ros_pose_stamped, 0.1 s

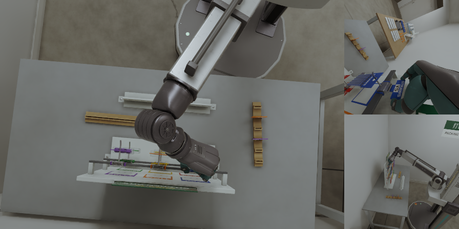R 740 -1 1180, 51 17 -84, -28 96 3, 28, tips 14 12 122, 15 78 123, 7 32 70, -8 29 64, -17 31 57. Base. Camera 714 -91 2066, -9 -3 -99, -34 94 0
pose: {position: {x: 0.7401, y: -0.0013, z: 1.1800}, orientation: {x: -0.132, y: 0.951, z: 0.053, w: 0.274}}
gripper: {position: 0.0281}
thumb: {thumb_x: 0.0145, thumb_y: 0.0122, thumb_z: 0.1223}
index: {index_x: 0.0149, index_y: 0.0782, index_z: 0.1230}
middle: {middle_x: 0.0070, middle_y: 0.0324, middle_z: 0.0698}
ring: {ring_x: -0.0076, ring_y: 0.0289, ring_z: 0.0644}
little: {little_x: -0.0170, little_y: 0.0311, little_z: 0.0566}
base: {forward: 0.0000, left: 0.0000, turn_left: 0.000}

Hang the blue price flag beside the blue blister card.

pose: {position: {x: 0.7397, y: -0.0017, z: 1.1744}, orientation: {x: -0.131, y: 0.951, z: 0.056, w: 0.274}}
gripper: {position: 0.0125}
thumb: {thumb_x: 0.0146, thumb_y: 0.0230, thumb_z: 0.1204}
index: {index_x: 0.0161, index_y: 0.0644, index_z: 0.1220}
middle: {middle_x: 0.0070, middle_y: 0.0325, middle_z: 0.0698}
ring: {ring_x: -0.0077, ring_y: 0.0291, ring_z: 0.0636}
little: {little_x: -0.0165, little_y: 0.0311, little_z: 0.0570}
base: {forward: 0.0000, left: 0.0002, turn_left: 0.000}
